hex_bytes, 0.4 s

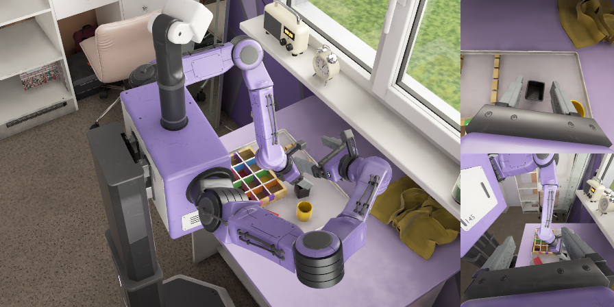R 233 1091 1029, -58 37 73, 75 -11 65, 94. L 270 1449 1244, 62 75 22, 33 0 -94, 56. Base. Camera 2276, 1 73 68, 100 -1 0

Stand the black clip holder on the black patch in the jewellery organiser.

8008008008008008000007357FE8E4800800800670800800800
